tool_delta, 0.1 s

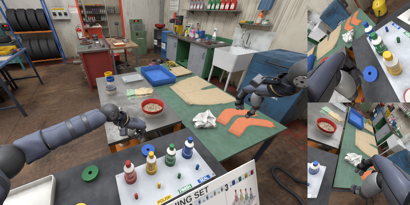R 343 318 399, 0 100 1, -4 -1 100, 32, tips 15 23 124, 24 71 126, 6 71 125, -10 41 66, -22 40 59. L -72 530 442, 0 100 -1, -88 0 -48, 0, tips 21 -44 80, 17 -48 125, 6 -44 74, -10 -40 67, -22 -39 59. Base. Head 0 35. Camera 1539, 0 58 82, 100 0 0

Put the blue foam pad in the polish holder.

R500500500500500500501t500501500i500500500m500500500l500500500 L495484531499500507500t500500500i500501500m500500500r500500500l500500500 B500500500 E501500
